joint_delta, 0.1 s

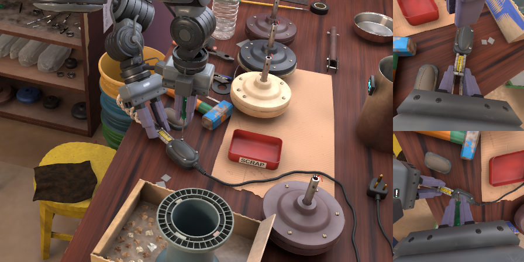R joints 95 -10 -117 68 -67 15 -100, 493 77 109, 0 -1 -100, 100 -1 0, 13. L joints 68 48 -116 117 -7 -40 -93, 431 103 21, 52 -38 -77, -58 -81 1, 25. Torso joints 489. Camera 642 -720 782, -11 74 -66, 97 23 9

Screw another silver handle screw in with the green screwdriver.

R465515552487459454738488 L501500500501500498498475 T499
